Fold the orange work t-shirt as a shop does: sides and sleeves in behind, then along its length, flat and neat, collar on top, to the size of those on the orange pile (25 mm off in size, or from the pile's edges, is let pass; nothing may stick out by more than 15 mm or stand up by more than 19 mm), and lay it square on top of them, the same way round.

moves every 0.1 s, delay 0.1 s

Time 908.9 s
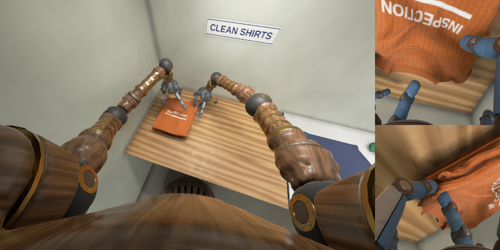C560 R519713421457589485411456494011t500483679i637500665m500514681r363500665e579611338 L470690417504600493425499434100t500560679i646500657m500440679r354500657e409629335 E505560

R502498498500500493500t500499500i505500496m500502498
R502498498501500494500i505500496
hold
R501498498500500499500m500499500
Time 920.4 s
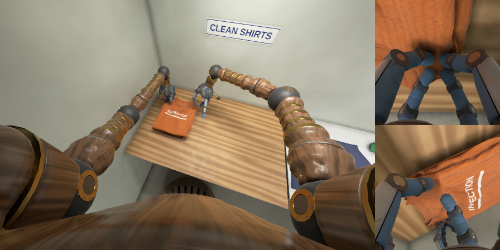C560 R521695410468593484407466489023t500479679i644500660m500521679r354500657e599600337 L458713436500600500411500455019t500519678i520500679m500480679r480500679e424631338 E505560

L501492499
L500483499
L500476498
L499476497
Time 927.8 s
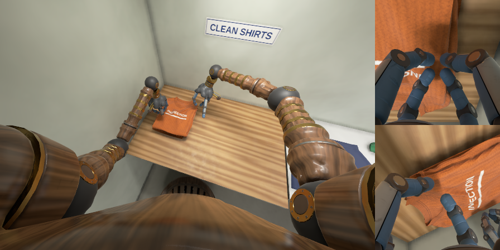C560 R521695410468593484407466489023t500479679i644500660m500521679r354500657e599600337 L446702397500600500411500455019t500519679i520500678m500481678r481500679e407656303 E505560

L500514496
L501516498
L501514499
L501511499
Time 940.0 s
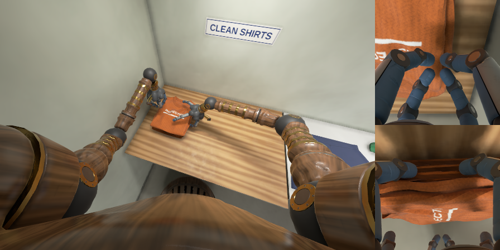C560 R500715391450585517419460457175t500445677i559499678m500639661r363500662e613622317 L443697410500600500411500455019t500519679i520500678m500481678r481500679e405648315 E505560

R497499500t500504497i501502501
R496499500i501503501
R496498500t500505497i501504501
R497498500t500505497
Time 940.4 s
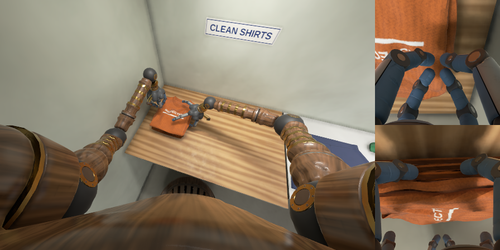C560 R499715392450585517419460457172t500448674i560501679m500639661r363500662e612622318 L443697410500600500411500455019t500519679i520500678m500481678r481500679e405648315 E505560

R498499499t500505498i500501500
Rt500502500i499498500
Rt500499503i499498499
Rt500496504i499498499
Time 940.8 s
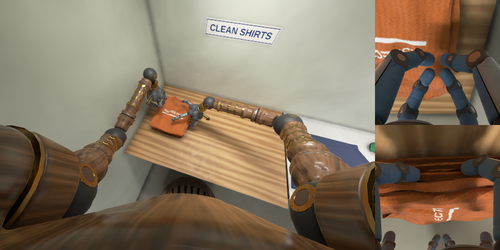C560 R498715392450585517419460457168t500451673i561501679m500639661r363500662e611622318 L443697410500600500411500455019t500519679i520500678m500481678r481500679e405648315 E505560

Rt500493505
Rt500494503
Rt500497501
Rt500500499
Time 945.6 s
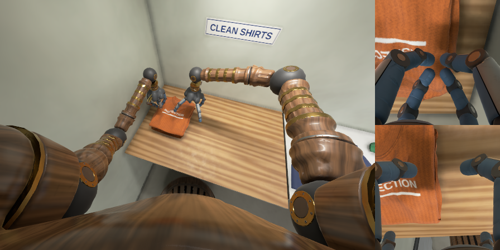C560 R509688398497600498536499407174t500445677i560500679m500639661r363500662e593582344 L443697410500600500411500455019t500519679i520500678m500481678r481500679e405648314 E505560

R500498500502494498500
R501498500501495498500e492496503
R501499500501497499500
hold
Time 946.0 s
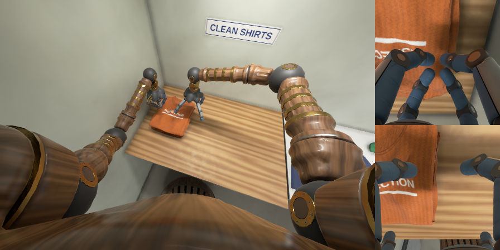C560 R509688398500600500544500410174t500445677i560500679m500639661r363500662e592581345 L443697410500600500411500455019t500519679i520500678m500481678r481500679e405648314 E505560

R500499498500500500500
hold
hold
R499500502
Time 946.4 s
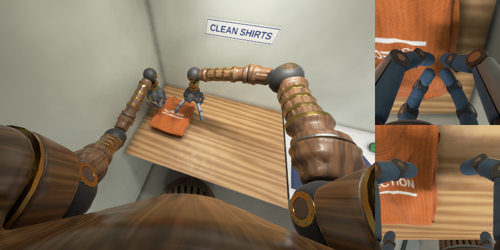C560 R509688398500600500545500411174t500445677i560500679m500639661r363500662e591580345 L443697410500600500411500455019t500519679i520500678m500481678r481500679e405648314 E505560

R497501505
R494502509
R493503512
R492503513
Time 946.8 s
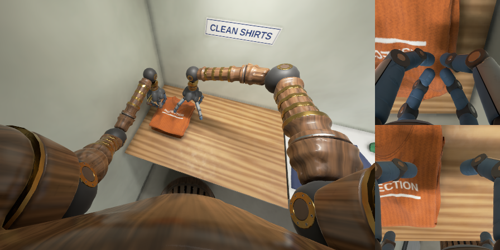C560 R507689402500600500545500411174t500445677i560500679m500639661r363500662e588581346 L443697410500600500411500455019t500519679i520500678m500481678r481500679e405648315 E505560

R492502512
R494502510
R495501507
R498500504
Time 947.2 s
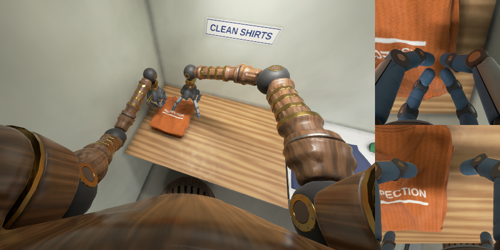C560 R503690407500600499545499411174t500445677i560500679m500639661r363500662e582584347 L443697410500600500411500455019t500519679i520500678m500481678r481500679e405648314 E505560

hold
hold
R503499497500502501500 L502498500500502500500
R505498497500505501500 L502497501500504500500
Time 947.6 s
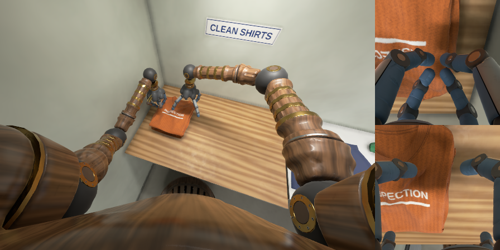C560 R503690408500600500544500410174t500445677i560500679m500639661r363500662e580584347 L443697410500600500410500455019t500519679i520500678m500481678r481500679e405648314 E505560

R506498497500507501500e504501499 L503497502500506500500
R507498496499509502500e504500500 L503497503500507500500
R508498495499510502500 L503497504500507500500
R508498495499511502500 L504496505501508500500
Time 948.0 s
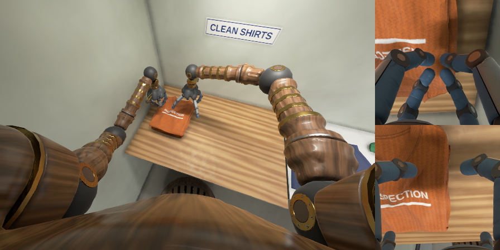C560 R505690407498600499533500406174t500445677i560500679m500639661r363500662e584583346 L444696412500600499407500464019t500519679i520500678m500481678r481500679e405646316 E505560

R509498494499512503500 L505496505501509500500
R510498494499513503500 L505496505500510500500
R511498493499514503500 L505496506500511500500
R512498494499515503500 L505495507500512500500
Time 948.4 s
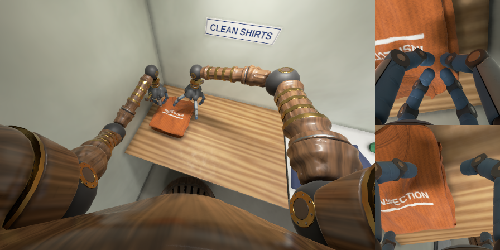C560 R509689405494600499515500401174t500445677i560500679m500639661r363500662e590584344 L445695414500600500402500478019t500519679i520500678m500481678r481500679e405643319 E505560

R512498493499516503500e513502496 L505496508500512500500
R511497493498517503500e515501494 L505496508500512500500
R512497493498517503500e516503493 L505496508501513500500
R512498493499517504500e516505493 L506497508501513500500
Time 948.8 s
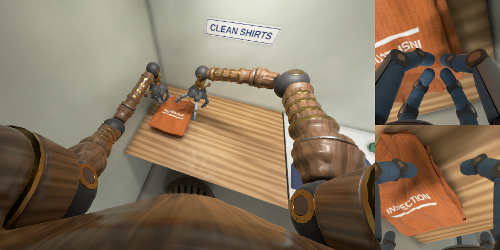C560 R513688402489599499489498401174t500445677i560500679m500639661r363500662e598585342 L447693418500600499400500497019t500519679i520500678m500481678r481500679e404639324 E505560

R513498493499517504500 L506497509500513500500
R512498493498516503500 L505497508500512500500
R507498495499510502500 L503498504501507500500
R502499497 L501499500
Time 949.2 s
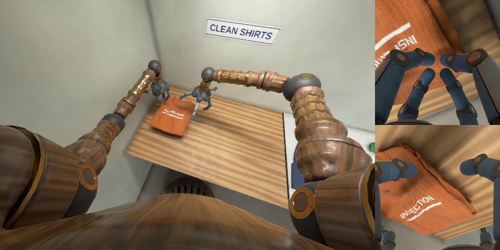C560 R518688400484599501465495406174t500445677i560500679m500639661r363500662e607586337 L449693423500600500401500515019t500519679i520500678m500481678r481500679e405635328 E505560

hold
hold
R505498496499507501500 L502499503500506500500t500503500i535500510m500497500r465500509
R510498494499514503500 L504498507500511500500t500509500i606500494m500491500r394500494
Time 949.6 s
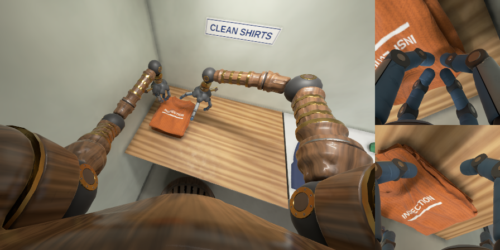C560 R518688400483599501463495407174t500445677i560500679m500639661r363500662e608586337 L450693423500600500401500517019t500519679i521500679m500480678r479500679e405635328 E505560

R512498494499516503500e515503491 L506498509500512500500t500514500i610500482m500486500r389500482
R512498493499515503500e514501492 L506498509500512500500t500512500i576500475m500488501
R511497493499514503500 L504498508500511500500
R509498493499514503500 L503499507501510500500i515500489r484500488
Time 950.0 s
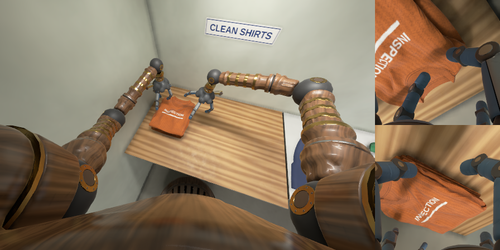C560 R523687397479598504442491419174t500445677i560500679m500639661r363500662e615587333 L451693427500600499406500535047t500534679i633500668m500467679r367500668e406631332 E505560

R508498494499513502500 L503499506501510500500i510500491r489500491
R508498495499511502500 L503500505500509500500m500499500r493500494
R507498495499510502500 L502499505500507500500
R506499496499509502500 L502499505500506500500
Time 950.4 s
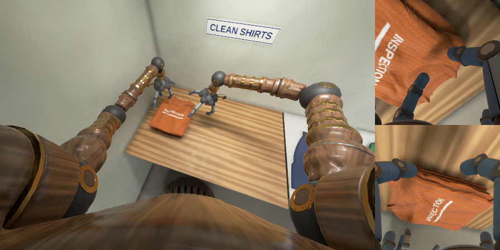C560 R526686395477597507428487431174t500445677i560500679m500639661r363500662e621588329 L453693430500600499412500548050t500535679i644500658m500466679r355500658e408628336 E505560

R505499497499507502500 L502499504501506500500
R504499497499506501500 L502500502501505500500
hold
R500499498 L500499499
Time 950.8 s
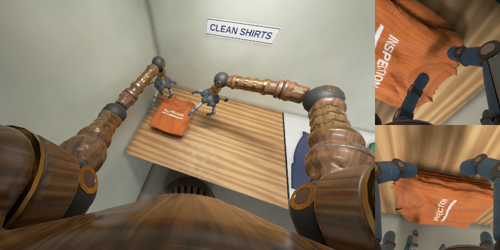C560 R528686394476597508422485440174t500445677i560500679m500639661r363500662e624589326 L454693432500600500417500555050t500535679i646500657m500465679r354500657e408626337 E505560

hold
hold
L498501500
L495504501500500499500
L494507501
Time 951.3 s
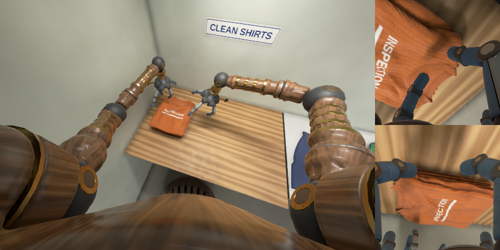C560 R528686394476597508422485440174t500445677i560500679m500639661r363500662e624589326 L453694433500600500416500555050t500535679i646500657m500465679r354500657e409626337 E505560

L493509501
L493511501
L492513501500500500500
L493514502
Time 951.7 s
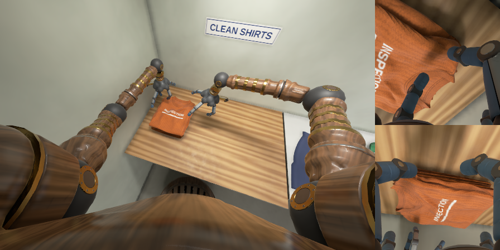C560 R528686394476597508422485440174t500445677i560500679m500639661r363500662e624589326 L450698434501600500416501555050t500535679i646500657m500465679r354500657e409626337 E505560

L494514501500500500500
L495514500
L496514500
L498513500500500500500
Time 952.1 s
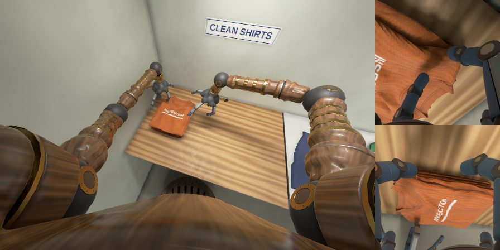C560 R528686394476597508422485440174t500445677i560500679m500639661r363500662e624589326 L447705435501600499416501555050t500535679i646500657m500465679r354500657e410627337 E505560

L499511499
L499508499
L499506499
L500503499500500499500
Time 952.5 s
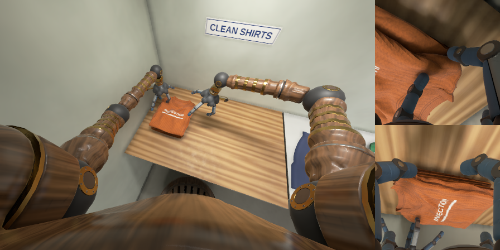C560 R528686394476597508422485440174t500445677i560500679m500639661r363500662e624589326 L447710435501600499416501555050t500535679i646500657m500465679r354500657e412627337 E505560

hold
hold
Lt500498500m500502500
Lt500495500m500505500
L500499498t500495500m500505500
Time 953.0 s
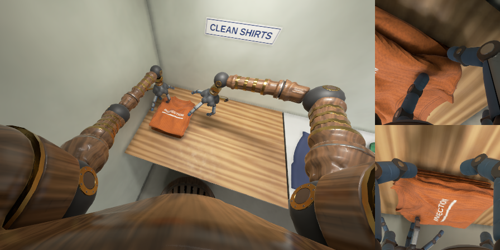C560 R528686394476597508422485440174t500445677i560500679m500639661r363500662e624589326 L447711435502600499416502555049t500535679i646500657m500466679r354500657e412627337 E505560

Lt500495500m500506500
Lt500495500m500506500
Lt500495500m500506500
Lt500495500m500506499
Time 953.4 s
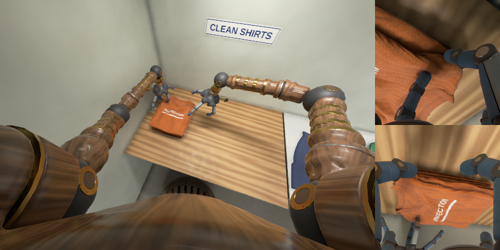C560 R528686394476597508422485440174t500445677i560500679m500639661r363500662e624589326 L447711435502600499416502555037t500528679i646500657m500472680r354500657e412627337 E505560

Lt500495500m500507499
Lt500495500m500506499
Lt500495500m500506500
Lt500495500m500505500
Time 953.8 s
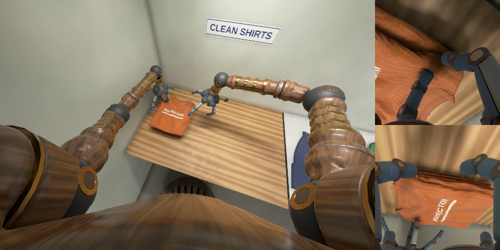C560 R528686394476597508422485440174t500445677i560500679m500639661r363500662e624589326 L447711435502600499416502555023t500521679i646500657m500478679r354500657e412627337 E505560

Lt500495500m500506500
Lt500495500m500506499
Lt500495500m500507499
Lt500494499m500507499
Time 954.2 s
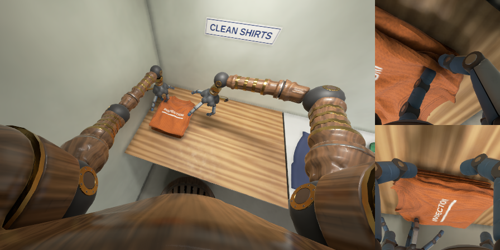C560 R528686394476597508422485440174t500445677i560500679m500639661r363500662e624589326 L447711435502600499416502555012t500515679i646500657m500484680r354500657e412627337 E505560

Lt500494499m500506499
Lt500494500m500507499
Lt500494500m500508500
Lt500493499m500505499
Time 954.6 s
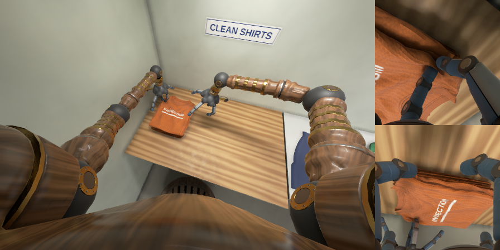C560 R528686394476597508422485440174t500445677i560500679m500639661r363500662e624589326 L447711435502600499416502555003t500510680i646500657m500487681r354500657e412627337 E505560

Lt500489494i500500501m500516491r501500502
Lt500479487i497500503m500531481r505500505
Lt500472481i493500506m500543471r508500506
Lt500471480i492500506m500544469r508500506
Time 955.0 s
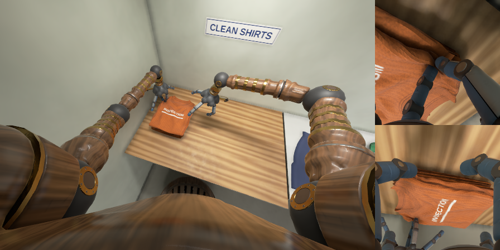C560 R528686394476597508422485440174t500445677i560500679m500639661r363500662e624589326 L447711435502600499416502555001t500508681i646500658m500488682r355500659e412627337 E505560

Li492500506r508500506
L500499498i492500506r508500505
Li492500505r508500505
L501499498i492500505r508500505
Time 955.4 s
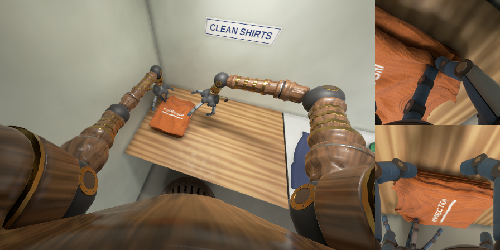C560 R528686394476597508422485440174t500445677i560500679m500639661r363500662e624589326 L447711435502600499416502555000t500509681i635500666m500489683r366500667e412627337 E505560

Li492500505r508500505
Li492500505r508500505
Li491500505r509500504
Li491500504r508500504
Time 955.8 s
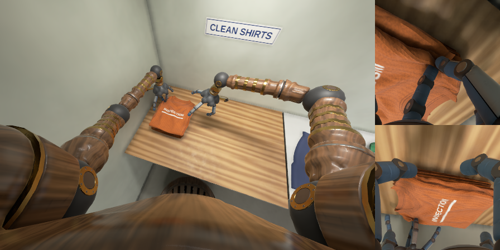C560 R528686394476597508422485440174t500445677i560500679m500639661r363500662e624589326 L447711435502600499416502555000t500509681i625500672m500489683r376500673e412628337 E505560

L501499498i493500504
hold
Li498500501
hold
